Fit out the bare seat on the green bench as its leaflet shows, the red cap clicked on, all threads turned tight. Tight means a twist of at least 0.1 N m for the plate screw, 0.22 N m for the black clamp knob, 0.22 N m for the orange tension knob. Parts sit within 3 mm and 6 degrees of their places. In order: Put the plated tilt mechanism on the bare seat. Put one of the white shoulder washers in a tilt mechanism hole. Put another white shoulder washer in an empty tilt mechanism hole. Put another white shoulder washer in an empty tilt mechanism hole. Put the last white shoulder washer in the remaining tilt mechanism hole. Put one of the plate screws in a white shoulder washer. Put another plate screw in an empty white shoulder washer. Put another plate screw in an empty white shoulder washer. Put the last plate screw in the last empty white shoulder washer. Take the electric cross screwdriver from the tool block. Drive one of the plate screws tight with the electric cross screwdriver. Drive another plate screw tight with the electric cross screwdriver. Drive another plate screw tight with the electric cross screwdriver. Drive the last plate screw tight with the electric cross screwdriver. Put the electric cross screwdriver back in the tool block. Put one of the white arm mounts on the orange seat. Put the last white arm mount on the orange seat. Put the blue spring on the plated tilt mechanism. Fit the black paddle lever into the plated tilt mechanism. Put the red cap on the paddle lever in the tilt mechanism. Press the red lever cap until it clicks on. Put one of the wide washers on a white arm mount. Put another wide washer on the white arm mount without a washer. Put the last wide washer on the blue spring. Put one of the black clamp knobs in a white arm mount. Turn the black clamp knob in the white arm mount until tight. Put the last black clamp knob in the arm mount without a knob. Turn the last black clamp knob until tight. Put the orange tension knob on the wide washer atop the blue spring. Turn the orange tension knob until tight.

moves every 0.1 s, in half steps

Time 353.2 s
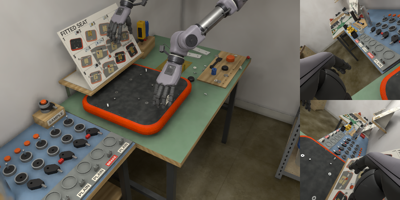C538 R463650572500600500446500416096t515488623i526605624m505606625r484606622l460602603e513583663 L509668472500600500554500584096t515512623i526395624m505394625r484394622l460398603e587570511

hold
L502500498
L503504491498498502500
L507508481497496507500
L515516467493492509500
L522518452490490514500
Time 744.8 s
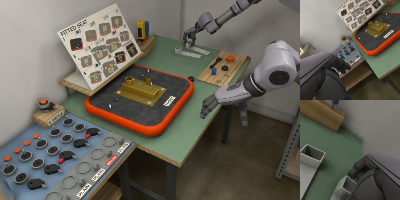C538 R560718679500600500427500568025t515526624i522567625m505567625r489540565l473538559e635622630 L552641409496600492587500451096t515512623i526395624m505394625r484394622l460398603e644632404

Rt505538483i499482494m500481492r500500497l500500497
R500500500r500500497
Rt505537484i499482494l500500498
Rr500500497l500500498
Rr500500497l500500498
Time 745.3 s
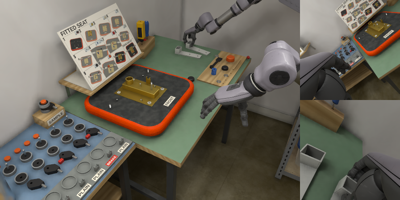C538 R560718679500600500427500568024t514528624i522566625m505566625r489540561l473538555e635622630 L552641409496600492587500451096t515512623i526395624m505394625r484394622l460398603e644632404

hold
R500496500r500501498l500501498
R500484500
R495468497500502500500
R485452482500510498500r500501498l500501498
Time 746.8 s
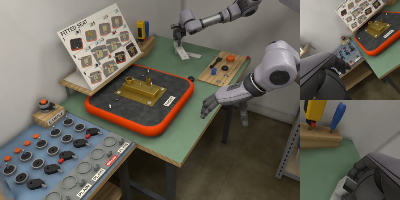C538 R535696640500600497481503598024t515527624i522566625m505566625r488542556l472539551e622635615 L552641409496600492587500451096t515512623i526395624m505394625r484394622l460398603e644632404

R444480412496538499500
R445482416496538499500
R445484416496538499500
R445486416496536501500
R447486416496536501500
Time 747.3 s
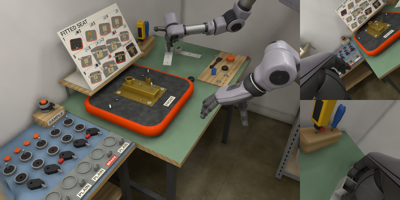C538 R520692617499600494516506598024t515527624i522566625m505566625r488542556l472539551e599642589 L552641409496600492587500451096t515512623i526395624m505394625r484394622l460398603e644632404

R449488417496538501500
R450490421496536501500
R453492427498532500500
R461496440498528500500
R474500458498518500500
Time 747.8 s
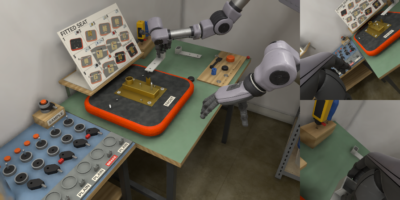C538 R508690597497600494546507588024t515527624i522566625m505566625r488542556l472539551e579635570 L552641409496600492587500451096t515512623i526395624m505394625r484394622l460398603e644632404

R486502478498510500500
R492502489496506503500
R495500495
hold
R498498500
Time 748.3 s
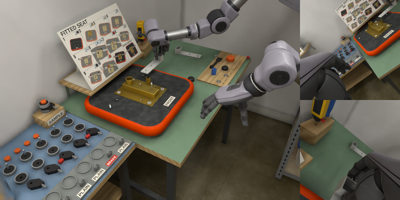C538 R506691593496600493551508586024t515527624i522566625m505566625r488542556l472539551e576633567 L552641409496600492587500451096t515512623i526395624m505394625r484394622l460398603e644632404

R498498500
hold
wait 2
R488508512
R476518524
R473524529500500498500
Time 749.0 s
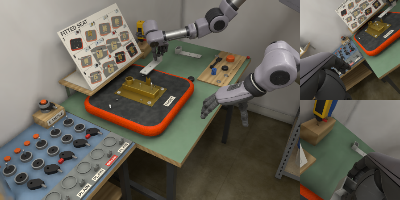C538 R504694596496600493551508586024t514527624i522566625m505566625r488542556l472539551e573630568 L552641409496600492587500451096t515512623i526395624m505394625r484394622l460398603e644632404

R478526524
R488522512
R495516505
R498516500
R498516500
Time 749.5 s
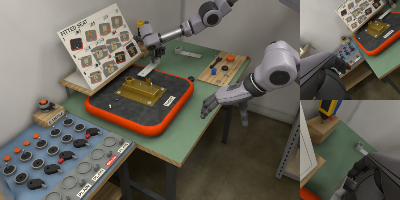C538 R501700599497600493551507586024t515527624i522566625m505566625r488542556l472539551e566623567 L552641409496600492587500451096t515512623i526395624m505394625r484394622l460398603e644632404

R498512500
R498510500
R498506500
hold
R498498500
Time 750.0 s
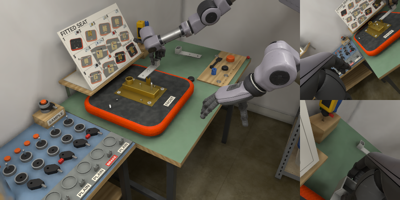C538 R501703599497600493551507586024t515527624i522566625m505566625r488542556l472539551e564621566 L552641409496600492587500451096t515512623i526395624m505394625r484394622l460398603e644632404

hold
hold
hold
hold
R496498501
R494498501
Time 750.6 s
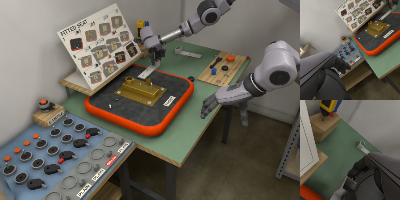C538 R501703599497600493551507586024t515527624i522566625m505566625r488542556l472539551e564621566 L552641409496600492587500451096t515512623i526395624m505394625r484394622l460398603e644632404

hold
hold
Rt506538483r500501500l500501500
hold
R498502498500500500500t502521494i499491498m500491497
Rt499500500i500499500m500499500r500499500l500499500
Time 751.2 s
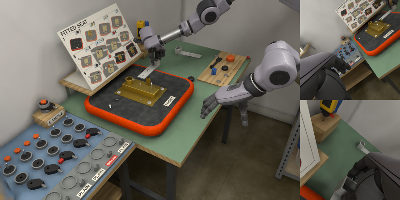C538 R501703599497600494550507586024t515527624i522566625m505566625r488543556l472540551e562620566 L552641409496600492587500451096t515512623i526395624m505394625r484394622l460398603e644632404

Rt500499500i500501500m500501500
R498500498
Rt500500499i500501500m500501500
Ri500501500
Rt500495500i500504500m500504500r500500501
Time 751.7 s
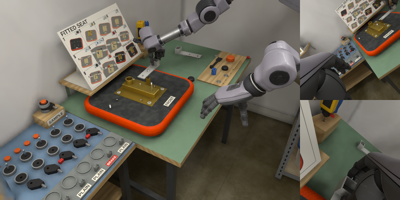C538 R500703599497600494551507586029t514525624i522569625m505569625r488542556l472539551e562619566 L552641409496600492587500451096t515512623i526395624m505394625r484394622l460398603e644632404

Rt500492500i501509500m500509500r500499505l500499504
Ri501510500m500510499r500498506l500499506
Ri501505500m500505500r500498506l500499506
Rt501499500m500500501r500500505l500499504
Ri500498500m500498500r500500504l500500503
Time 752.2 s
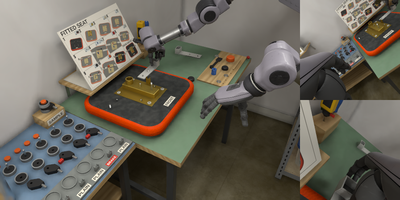C538 R500703599497600494551507586046t515517624i523578625m505578625r489540563l473538558e562619566 L552641409496600492587500451096t515512623i526395624m505394625r484394622l460398603e644632404

R500488502l500500502
R500466502
R506454513500492500500
R518456531500478500500
R530468546502466500500
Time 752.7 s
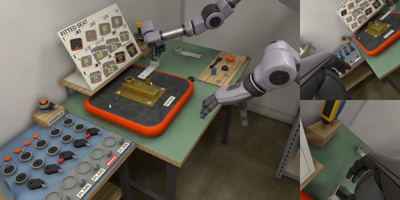C538 R502694602497600493544507589044t515517624i523577625m505576625r489540566l473538559e572629571 L552641409496600492587500451096t515512623i526395624m505394625r484394622l460398603e644632404

R535482551502462500500
R534492553502460500500
R532498555502460500500
R534502555502460500500
R534504553502460500500
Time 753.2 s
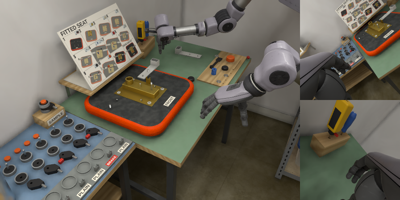C538 R511692616500600495509505599044t515517624i523577625m505576625r489540566l473538559e591639585 L552641409496600493587500451096t515512623i526395624m505394625r484394622l460398603e644632404

R534506553502460500500
R532506553502462500500
R532508553500462502500
R532510553500460502500
R534510553502460502500
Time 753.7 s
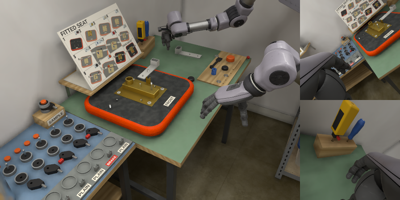C538 R520694630501600496473504596044t515517624i523577625m505576625r489540566l473538559e608640602 L552641409496600493587500451096t515512623i526395624m505394625r484394622l460398603e645632404

R534512553502460502500
R533512551500462502500
R533512551500462502500
R534514555500462502500
R532514553500462502500
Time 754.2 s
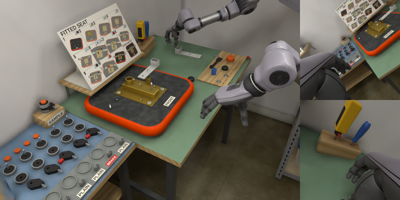C538 R529698644501600499439502580044t515517624i523577625m505576625r489540566l473538559e624630622 L552641409496600493587500451096t515512623i526395624m505394625r484394622l460398603e645632404

R532516553500462502500
R534518553500460502500
R533520551500464502500
R528520546500468502500
R523518537500474502500
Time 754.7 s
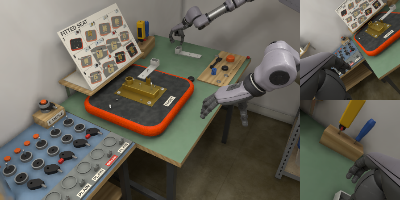C538 R537703657501600500416501554044t515517624i523577625m505576625r489540566l473538559e631618633 L552641409496600493587500451096t515512623i526395624m505394625r484394622l460398603e645632404

R514514524500482502500
R508510513500490500500
R503508506500496500500
R501504504
R500502502500500500500
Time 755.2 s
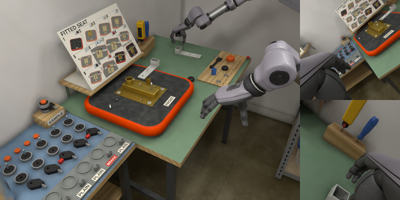C538 R539705661500600500411500546044t515517624i523577625m505576625r489540566l473538559e631618634 L552641409496600492587500451096t515512623i526395624m505394625r484394622l460398603e644632404

hold
hold
hold
hold
hold
R504500499
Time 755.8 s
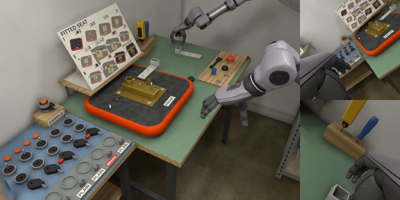C538 R539705661500600500411500546044t515517624i523577625m505576625r489540566l473538559e631618634 L552641409496600492587500451096t515512623i526395624m505394625r484394622l460398603e644632404

hold
R502500500
hold
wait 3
R500518500
R500536502
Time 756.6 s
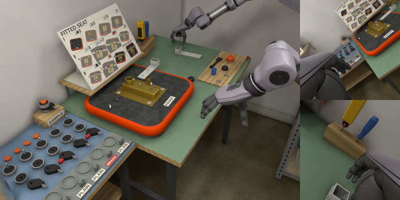C538 R540707661500600500411500546044t515517624i523577625m505576625r489540566l473538559e631619633 L552641409496600492587500451096t515512623i526395624m505394625r484394622l460398603e644632404

R500546500500498500500
R500548500
R498540500
R500528500
R500514500
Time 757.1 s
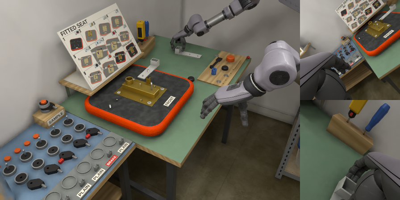C538 R540717661500600499411500545044t515517624i523577625m505576625r489540566l473538559e627627625 L552641409496600492587500451096t515512623i526395624m505394625r484394622l460398603e644632404

hold
hold
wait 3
Rt500502500i500498500m500499500
Rt500504500i500495500m500496500
Rt500504500
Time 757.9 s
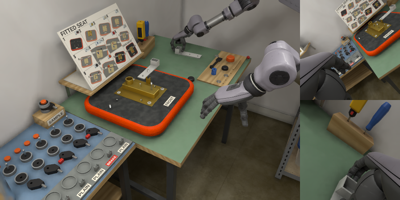C538 R540718661500600500411500546039t515520624i523573625m505574625r489540566l473538559e627628624 L552641409496600492587500451096t515512623i526395624m505394625r484394622l460398603e644632404

Rt500504500i500496500m500496500
Rt500503500i500496500m500496500
Rt500503500i500496500m500496500
Rt500503500i500496500m500496500
Rt500503500i500496500m500496500
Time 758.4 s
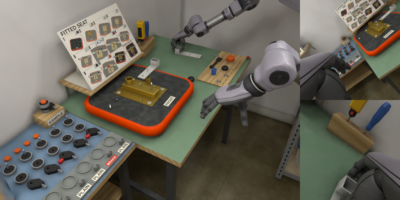C538 R540718661500600500411500546029t515524624i522568625m505568625r489540566l473538559e627628624 L552641409496600492587500451096t515512623i526395624m505394625r484394622l460398603e644632404

Rt500504500i500501500m500501500
Ri500501500m500501500
Rt500508499i500495499m500496499
Rt502521493i499486496m500487496r500501498l500500498
Rt503533486i498479493m500481492r500500497
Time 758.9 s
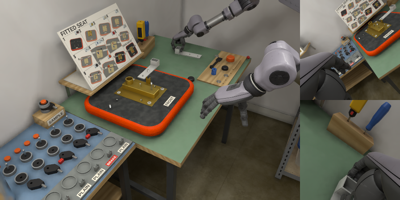C538 R540718661500600500411500546025t515527624i522567625m505567625r489540565l473538558e627628624 L552641409496600492587500451096t515512623i526395624m505394625r484394622l460398603e644632404

Rt504535484i498479493m500481492r500500497l500500497
Rt504536484i498479493m500481492r500500497
Rr500500497l500500498
Rr500500497l500500498
Rr500501497l500500498
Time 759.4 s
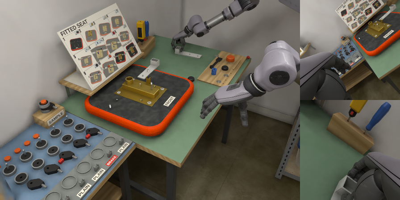C538 R540718661500600500411500546024t515528624i522567625m505567625r489540560l473538555e627628624 L552641409496600492587500451096t515512623i526395624m505394625r484394622l460398603e644632404

hold
Rr500501498l500501498
R500496500
R500484500r500501498l500501498
R497466494500498500500
R490450477500492500500
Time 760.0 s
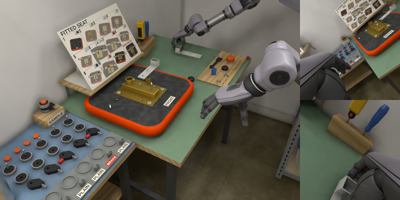C538 R540715661500600500411500545024t515527624i522566625m505566625r488542556l473539552e628626626 L552641409496600492587500451096t515512623i526395624m505394625r484394622l460398603e644632404

R482442452500486498500r500501499l500501499
R473438426500478498500
R466442408497474496500
R463450403497472496500
R459454402497470496500
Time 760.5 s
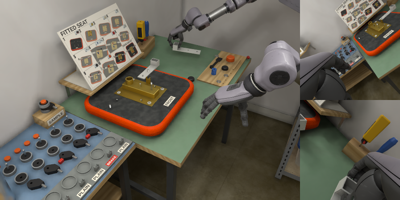C538 R533701642501600500404501527024t515527624i522566625m505566625r488543555l472540551e631620632 L552641409496600492587500451096t515512623i526395624m505394625r484394622l460398603e644632404

R457458402497470496500
R457460402497470496500
R457462402499472496500
R454464400499470496500t506537483
R453466405499470496500
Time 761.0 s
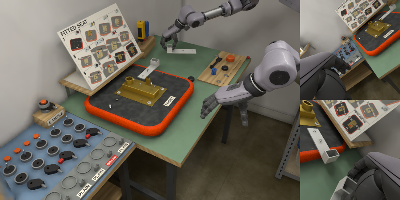C538 R521691615503600500400503500024t515527624i522566625m505566625r488543555l472540551e625629623 L552641409496600492587500451096t515512623i526395624m505394625r484394622l460398603e644632404

R451464403500470498500
R448466401500472498500
R448468401499472496500
R449470405499472496500
R447470406499472496500
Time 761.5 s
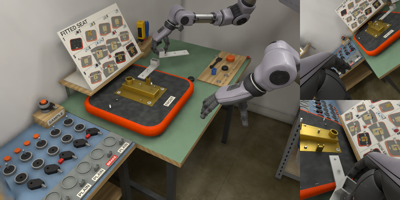C538 R508683589504600501404505474024t516527624i522566625m505565625r488543555l472540551e609640603 L552641409496600492587500451096t515512623i526395624m505394625r484394622l460398603e644632404

R445472406499472496500
R443472404502472498500
R443472406502472498500
R443472406502472498500
R442476409502472498500
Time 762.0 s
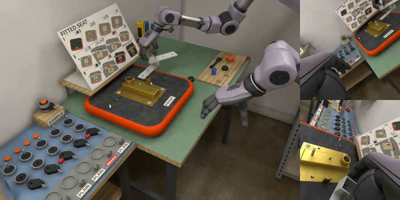C538 R493676564506600503414506449024t516527624i522566625m505565625r488543555l472540551e589640578 L552641409496600492587500451096t515512623i526395624m505394625r484394622l460398603e644632404

R442478411502474498500
R445480416502476498500
R453484429502478498500
R464492447502484498500
R476498466502490500500
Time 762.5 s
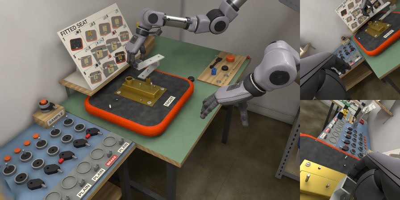C538 R479673543506600505427508432024t516527624i522566625m505565625r488543555l472540551e572629561 L552641409496600492587500451096t515512623i526395624m505394625r484394622l460398603e644632404

R487500484
R495498497500498500500
Rt504538483m500484493
hold
hold
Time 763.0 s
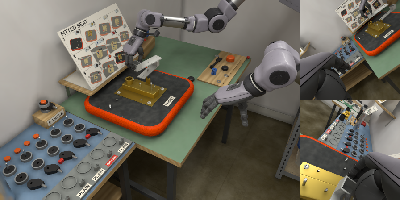C538 R478673541506600505429508430024t516527624i522566625m505565625r488543555l472540551e570628559 L552641409496600492587500451096t515512623i526395624m505394625r484394622l460398603e644632404

hold
hold
R500496500502500498500 B506498505
B518494515
B532490528
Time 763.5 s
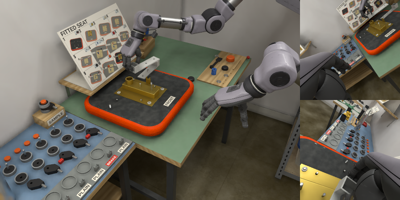C538 R473674537506600506431508428024t515527624i522566625m505565625r488543555l472540551e566628558 L551641407496600492588500453096t515512623i526395624m505394625r484394622l460398603e643632404

B545487538
B552485544
R498498498 B557483549
B555483548
B551485544
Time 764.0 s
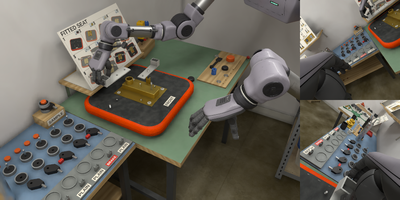C538 R441673507505600507444508418024t515527624i522566625m505566625r488543555l472540551e532627545 L540641392497600492595500469096t515512623i526395624m505394625r484394622l460398603e633632405

B541488536
B528491525
B514495512
hold
hold
